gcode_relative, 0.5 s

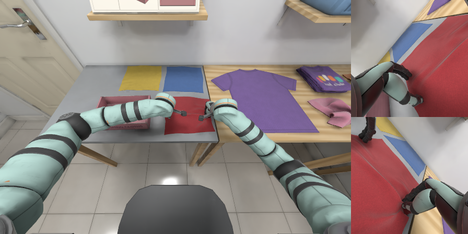R 524 -162 773, 3 0 -100, 100 0 3, 0, tips 13 31 104, 18 39 104, 4 37 105. L 538 32 775, 0 0 -100, -100 0 0, 52, tips 13 -7 105, 18 -71 105, 4 -72 105. Base. Head 0 45. Camera 180 0 1280, 54 0 -84, 0 -100 0

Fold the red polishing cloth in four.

T1 G91 G1 X0.0 Y0.0 Z0.0 A0.0 B0.0 C0.0 S0.2
T2 G91 G1 X0.2 Y-0.1 Z-4.7 A0.0 B0.0 C0.0 S45.1
T2 M100 (thumb) 0.1 -4.8 -0.5
T2 M100 (index) 0.0 5.1 0.0
T2 M100 (middle) 0.9 6.1 -0.2
